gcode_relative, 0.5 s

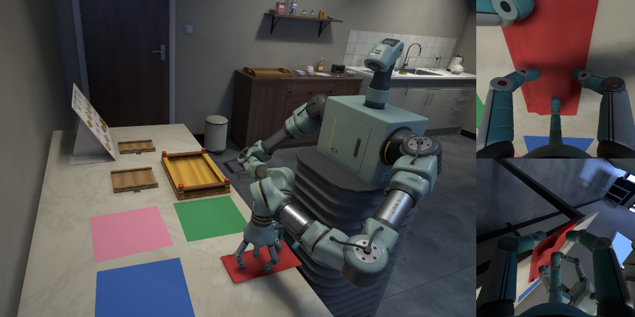R 330 73 13, 29 75 -60, 22 56 80, 38, tips 0 -26 147, 23 14 147, -25 14 147. L 458 104 15, 0 -1 -100, -48 88 -1, 60, tips 0 38 146, 33 -19 147, -33 -19 146. Base. Camera 866 716 693, -42 -80 -43, -90 42 9

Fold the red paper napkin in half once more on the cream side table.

T1 G91 G1 X-1.9 Y5.8 Z0.4 A0.0 B0.0 C0.0 S18.5
T1 M100 (thumb) 0.0 9.1 0.0
T1 M100 (index) -7.1 -4.1 0.1
T1 M100 (middle) 5.5 -2.5 0.0
T2 G91 G1 X0.0 Y0.0 Z0.0 A0.0 B0.0 C0.0 S60.7
T2 M100 (index) 1.2 -0.4 -0.2
